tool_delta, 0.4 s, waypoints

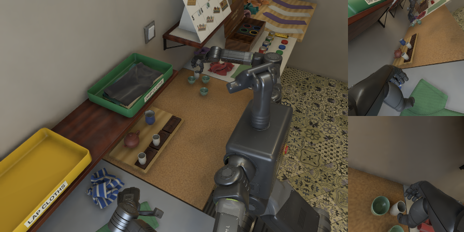R 145 969 1353, -6 99 15, -57 -16 81, 47, tips 15 16 124, 21 78 125, 4 78 125, -13 79 121, -28 80 109. L -144 923 425, -1 99 10, 8 10 -99, 46, tips 15 -16 124, 21 -77 125, 4 -78 125, -13 -78 122, -28 -80 109. Base. Camera 1047, 0 72 70, 100 0 0

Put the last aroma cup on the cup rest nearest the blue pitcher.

R502496529500500500501t500500500i500499500m500500500r500499500l500499500 L500500500500500500501t500500500i500500500m500500500r500500500l500500500 B500500500
